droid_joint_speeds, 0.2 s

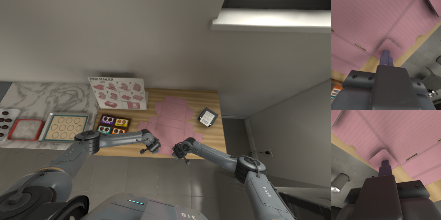R joints 35 22 -96 82 -49 -45 74, 254 -74 23, 0 0 -100, 88 -47 0, 0. L joints 28 26 -86 85 -49 -49 64, 254 100 24, 0 0 -100, -89 -46 0, 0. Torso joints 727. Base. Head 12 69. Camera 215 12 974, 36 8 -93, 21 -98 0

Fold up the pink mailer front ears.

[0.01, 0.07, 0.05, 0.14, -0.10, -0.05, 0.07, 1.00, 0.00, 0.07, 0.05, 0.12, -0.09, -0.03, 0.06, 1.00, 0.001, 0.000, 0.000, 0.00, 0.00, 0.00]
